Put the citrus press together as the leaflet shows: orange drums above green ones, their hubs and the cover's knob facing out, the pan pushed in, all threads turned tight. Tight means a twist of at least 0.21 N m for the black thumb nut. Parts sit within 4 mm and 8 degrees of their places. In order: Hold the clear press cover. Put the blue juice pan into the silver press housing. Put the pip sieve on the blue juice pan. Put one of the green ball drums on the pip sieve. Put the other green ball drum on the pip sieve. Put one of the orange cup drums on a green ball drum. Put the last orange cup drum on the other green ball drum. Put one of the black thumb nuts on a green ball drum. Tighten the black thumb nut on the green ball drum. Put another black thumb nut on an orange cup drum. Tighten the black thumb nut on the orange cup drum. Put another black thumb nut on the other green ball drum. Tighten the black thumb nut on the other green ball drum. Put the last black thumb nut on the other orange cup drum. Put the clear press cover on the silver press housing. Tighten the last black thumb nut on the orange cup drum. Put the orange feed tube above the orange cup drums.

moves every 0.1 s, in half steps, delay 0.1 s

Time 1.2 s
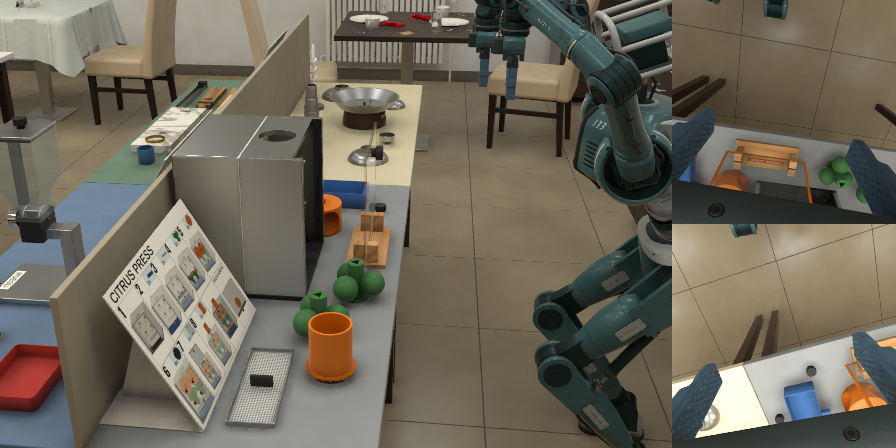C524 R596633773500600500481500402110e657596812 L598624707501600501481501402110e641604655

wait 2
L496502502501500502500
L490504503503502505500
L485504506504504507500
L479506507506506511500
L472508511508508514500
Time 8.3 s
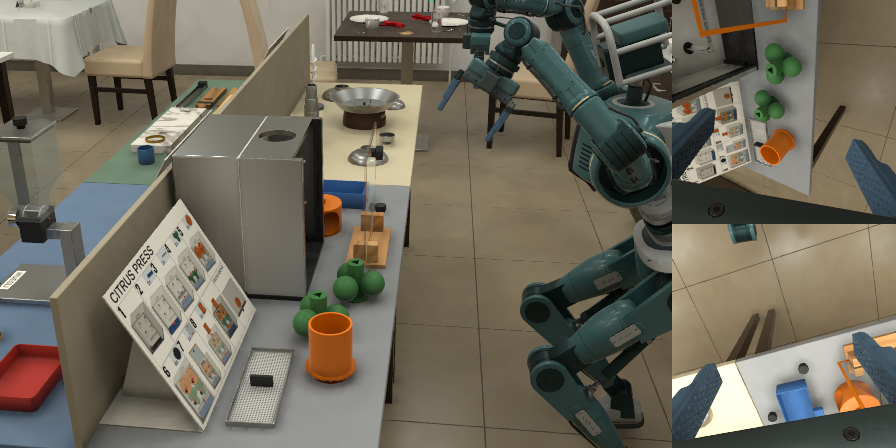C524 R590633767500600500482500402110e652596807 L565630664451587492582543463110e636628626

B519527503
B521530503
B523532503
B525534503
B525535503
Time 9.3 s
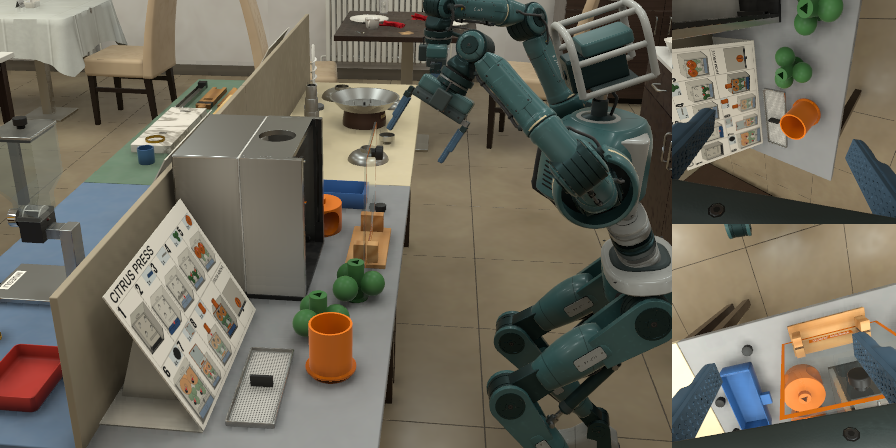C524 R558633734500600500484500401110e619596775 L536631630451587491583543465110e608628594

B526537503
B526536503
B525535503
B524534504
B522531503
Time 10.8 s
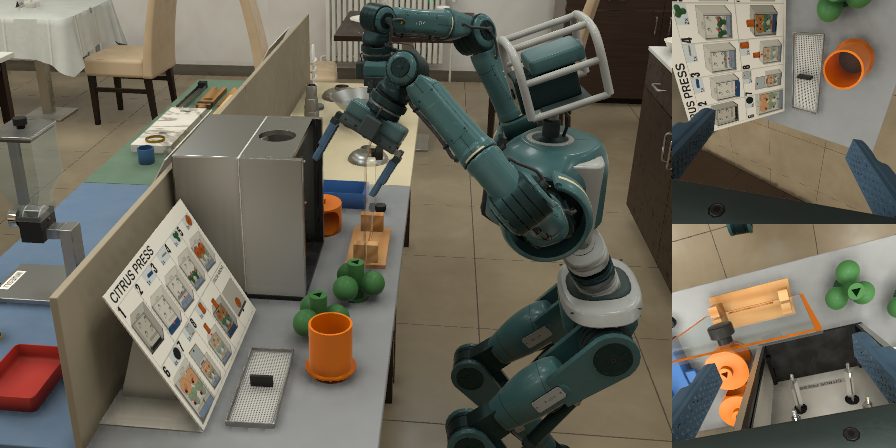C524 R522634694500600501487501401110e581596738 L503631589451587490584543467110e575628556

hold
hold
R502500517501504502500e502500520 L507506517504494503460
R503500539502510504500e506502545 L514512538509488504460
R507500571501516506500e511508574 L521518568517478506460
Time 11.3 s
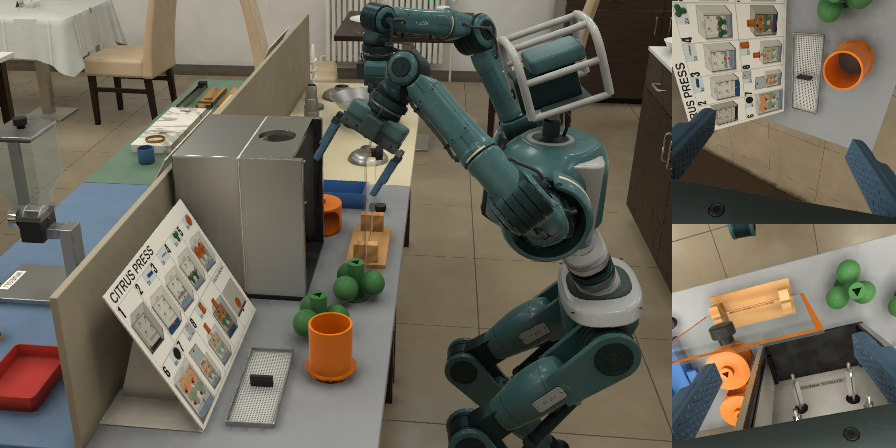C524 R522633696500600501486501401110e582596739 L503631591451587490584544469105e575628556

R509502595502522508500e517516593 L525522591525470509460
R510502609503524510500 L529524603528466510500
R510502609503524510500e533516585 L532524603531464510500
R511502608503524510500e533522580 L531522602533464509500
R510502609502524508500e534524575 L532520603533466509500
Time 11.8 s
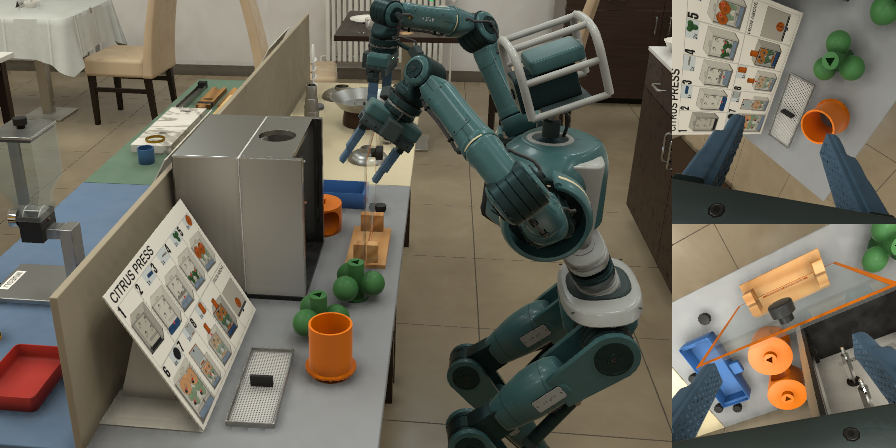C524 R525634721492600504467501406110e588600762 L510637614445583493583555504060e574624559

R511502611502524508500e532532574 L533518605533466509500
R510502609503524510500 L534516603533466507500
R510504609501524511500e531540565 L532514603533466507500e472462557
R510502609500524509500e529544561 L531514606534466508500
R509504607500524509500e531540552 L530514604536468508500
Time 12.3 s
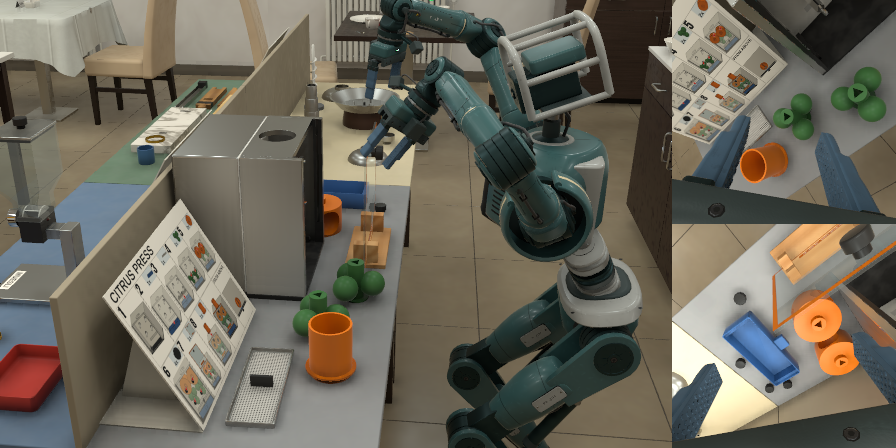C524 R527634751484598508446498416110e597609781 L519641642439579498570555546056e569613571

R509504607501524511500e535536542 L530514604535468506500
R508502594500520509500e524538539 L527516604535468506500
R508500580499516507500e516536533 L524516606537470505500
R506502561501514506500 L520518608537470505500
R504502541500510504500 L519522606537470505500
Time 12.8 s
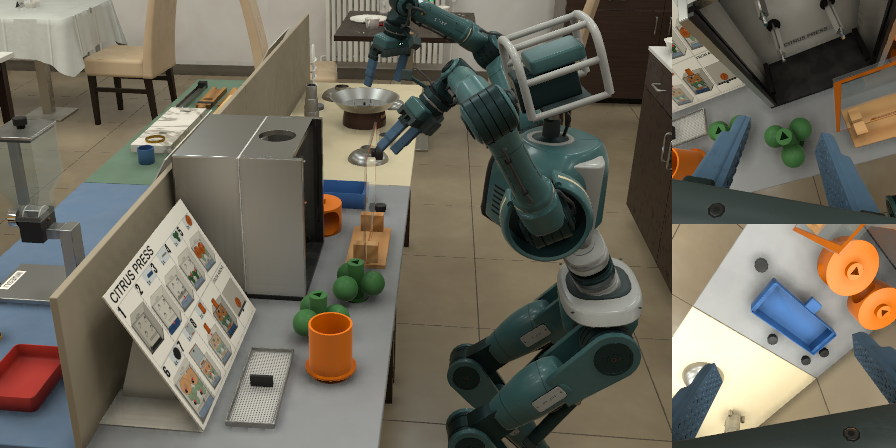C524 R529635777478597510431492428110e604619793 L526646671433574503547539579056e566600594

R503500521 L518524607540470506500
L514526604539470504500
R500500500 L513528602536472503500
L510530602533476502500e514500604
L508528589522486502500
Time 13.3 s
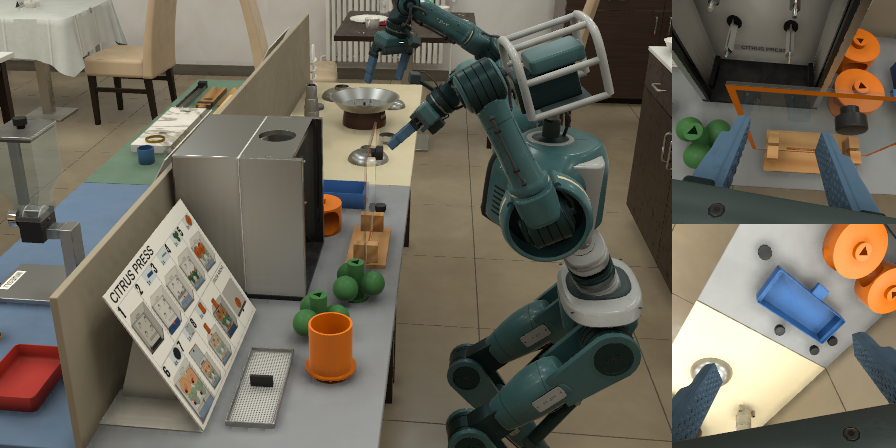C524 R530635783476596511428490431110e605621795 L531652700428569508519510598056e567596623

L504524573510494501500
L500520550
L498514529
L500506512
hold
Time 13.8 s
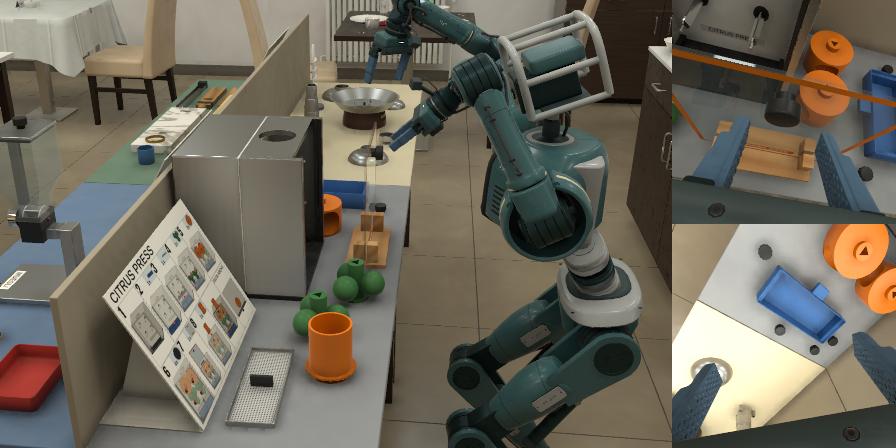C524 R530635783476596511428491431110e605621795 L532659717426567509512500599056e568599641

L500498500
hold
L497500499
L490506499
L480512497498498501500
